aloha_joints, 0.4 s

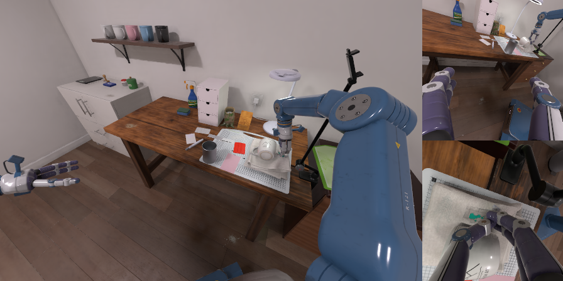R joints 136 37 69 -40 -76 -168, 517 -537 90, -25 -13 -96, -90 39 18, 0, tips 0 -1 144, 12 -3 144, -12 7 148. L joints 132 43 71 41 -75 -14, 623 331 164, 31 -88 -36, -86 -42 28, 126, tips 0 75 145, 12 -74 147, -12 -74 147. Torso joints 571. Camera 157 -28 583, 73 -26 -64, -33 -94 1
[2.310, 0.756, 1.236, 0.717, -1.316, -0.236, 1.00, 0.000, 0.075, 0.145, 0.012, -0.074, 0.147, -0.012, -0.074, 0.147, 2.382, 0.645, 1.198, -0.697, -1.327, -2.930, 0.00, 0.000, -0.001, 0.144, 0.012, -0.003, 0.144, -0.012, 0.007, 0.148, 0.571]

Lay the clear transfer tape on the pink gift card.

[2.310, 0.756, 1.236, 0.717, -1.316, -0.236, 1.00, 0.000, 0.075, 0.145, 0.012, -0.074, 0.147, -0.012, -0.074, 0.147, 2.383, 0.639, 1.197, -0.697, -1.333, -2.875, 0.00, 0.000, 0.017, 0.133, 0.012, -0.014, 0.139, -0.012, -0.013, 0.138, 0.571]
